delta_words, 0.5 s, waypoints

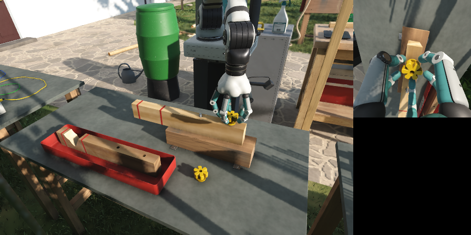R 157 409 605, 0 100 0, -95 0 -31, 56, tips 0 -36 147, 34 -11 146, 21 29 146, -21 29 147, -35 -11 147. Base. Camera 584, -3 56 83, 100 6 0

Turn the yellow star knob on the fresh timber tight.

R right 0 ccw 61 open 1t500500500i500500500m500500500r500500500l500500500 B500499500
